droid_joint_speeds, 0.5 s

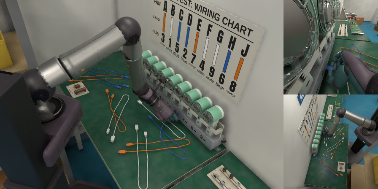R joints 46 71 10 94 70 -52 28, 403 -441 21, 40 -45 -80, -74 -67 0, 5, tips 17 33 107, 18 59 109, 6 46 63, -10 43 55, -22 42 50. Torso joints 781. Base. Camera -459 -472 901, 73 17 -66, 24 -97 1

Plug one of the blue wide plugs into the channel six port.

[0.00, 0.00, 0.00, 0.00, 0.00, 0.00, 0.00, 1.00, -0.002, 0.008, -0.006, 0.001, -0.006, -0.006, 0.000, 0.000, 0.000, 0.000, 0.000, 0.000, 0.000, 0.000, 0.000, 0.000, 0.000, 0.000, 0.000]
